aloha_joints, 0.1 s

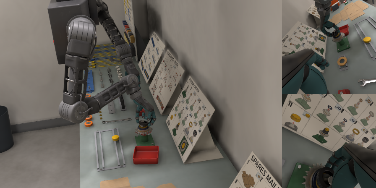R joints -19 15 -37 120 -27 -90 54, 281 -139 119, -26 -11 -96, 91 -36 -20, 45, tips 15 16 124, 24 76 126, 6 76 126, -10 40 66. L joints 71 74 -124 131 41 -20 5, 272 185 182, 1 0 -100, -34 94 -1, 96, tips 15 12 123, 23 -106 124, 6 -106 125, -10 -40 66. Torso joints 613. Camera 85 -1766 1024, 11 90 -41, 98 -16 -9
[1.240, 1.296, -2.170, 2.290, 0.723, -0.352, 0.094, 1.00, 0.015, 0.012, 0.123, 0.023, -0.106, 0.124, 0.006, -0.106, 0.125, -0.010, -0.040, 0.066, -0.338, 0.270, -0.640, 2.092, -0.467, -1.579, 0.951, 0.47, 0.015, 0.016, 0.124, 0.024, 0.076, 0.126, 0.006, 0.076, 0.126, -0.010, 0.040, 0.066, 0.613]

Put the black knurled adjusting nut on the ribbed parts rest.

[1.240, 1.296, -2.170, 2.290, 0.723, -0.352, 0.093, 1.00, 0.015, 0.012, 0.123, 0.023, -0.106, 0.124, 0.006, -0.106, 0.125, -0.010, -0.041, 0.066, -0.339, 0.270, -0.640, 2.091, -0.467, -1.578, 0.951, 0.30, 0.017, 0.037, 0.120, 0.023, 0.068, 0.124, 0.006, 0.069, 0.123, -0.010, 0.040, 0.063, 0.613]
